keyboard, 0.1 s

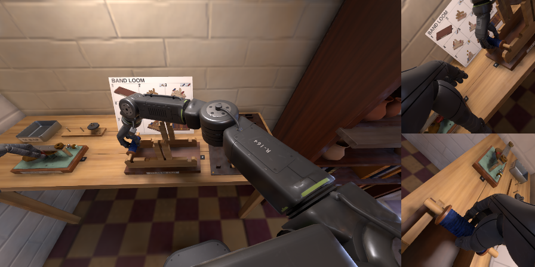R -283 445 363, 17 98 1, -98 17 -3, 25, tips 12 23 106, 20 61 106, 3 61 105, -9 34 55, -18 33 50. L -452 307 164, 0 100 0, -18 0 -98, 81, tips 13 10 103, 18 -89 104, 3 -90 105, -11 -90 102, -24 -88 86. Base. Head -14 46. Camera 544, 0 72 70, 100 0 0

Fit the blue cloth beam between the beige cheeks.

R> d1 f2 s1 e1 x15
